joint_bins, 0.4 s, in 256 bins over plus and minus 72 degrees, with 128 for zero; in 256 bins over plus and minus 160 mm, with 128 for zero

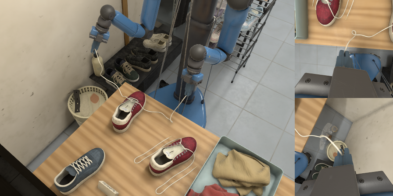R joints 21 4 136 0 -111 -59, 457 -363 1072, 46 -18 -87, 50 -75 43, 5. L joints -14 -11 141 -11 -111 -3, 381 183 1008, 34 10 -93, -16 -97 -17, 2. Torso joints 739. Base. Camera 1162 424 2039, -50 -31 -81, -55 84 2

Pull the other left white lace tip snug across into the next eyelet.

103 124 119 127 128 192 0 128 121 116 164 149 187 0 128 128 128 128
